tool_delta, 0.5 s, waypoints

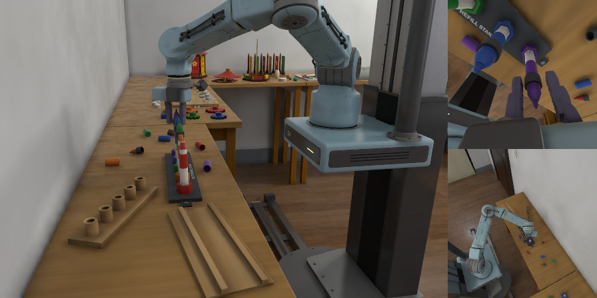R -117 245 1023, 0 100 0, -90 0 43, 30. Base. Camera 361, 0 30 95, 100 0 0

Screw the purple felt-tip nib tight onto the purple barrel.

R488506500500500391500 B500500500
